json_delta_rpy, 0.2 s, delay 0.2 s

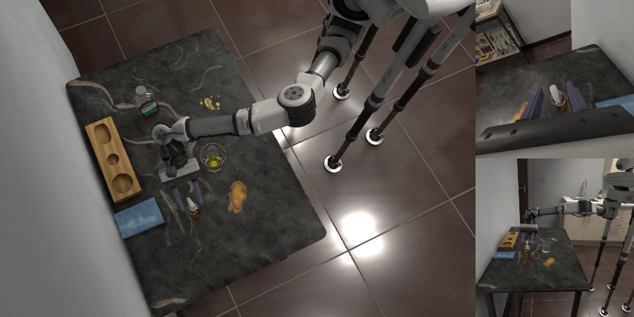R 898 210 891, 13 80 -59, 98 -18 -2, 45. Base. Camera 951 525 2102, -19 -28 -94, -86 51 2

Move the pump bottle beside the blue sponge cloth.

{"arm": {"grip": 0.01}}
